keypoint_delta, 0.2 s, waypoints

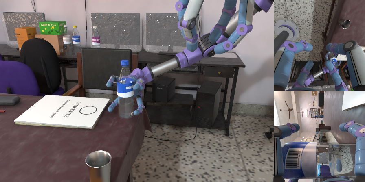R -65 433 932, -26 0 -97, 68 71 -18, 147, tips 0 -84 179, 84 0 179, 0 83 179, -83 0 179. L 144 98 513, -10 97 23, -73 8 -67, 60, tips 0 40 179, 40 0 179, 0 -40 179, -40 0 179. Camera 1307, 0 39 92, 100 1 0

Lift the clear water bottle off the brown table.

R494500482504506500496494500t500502500i495500500m500494500r506500500 L500500500490494521510507476i500500500m500500500r500500500
